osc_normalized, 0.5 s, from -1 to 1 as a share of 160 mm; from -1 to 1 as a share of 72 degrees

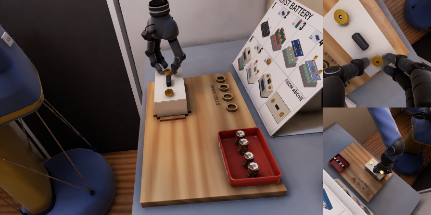R 594 -436 130, -1 0 -100, -32 95 0, 30, tips 0 -27 177, 15 26 178, -15 25 178. Base. Camera 287 -1038 515, 30 71 -64, 86 -50 -15

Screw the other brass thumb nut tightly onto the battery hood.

[0.009, 0.010, -0.002, 0.003, 0.005, 0.727, 0.61, 0.000, 0.000, 0.000, 0.000, 0.000, 0.000, 0.000, 0.000, 0.000, 0.000, 0.000, 0.000]
